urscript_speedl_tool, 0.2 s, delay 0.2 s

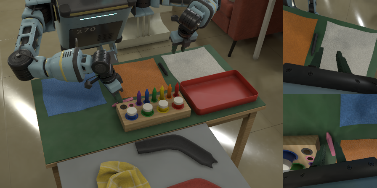R -84 934 1017, 27 96 7, -49 7 87, 25. L 183 861 1277, -13 94 32, 94 1 35, 37. Base. Camera 1731, 1 67 75, 100 -1 0

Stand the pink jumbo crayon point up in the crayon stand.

speedl(in_tool([0.004, 0.004, 0.021, 0.00, 0.00, 0.00]), a=5) # right
rq_move(197) # right
speedl(in_tool([0.000, 0.000, 0.000, 0.00, 0.00, 0.00]), a=5) # left
rq_move(170) # left
set_base([0.000, 0.000, 0.00])
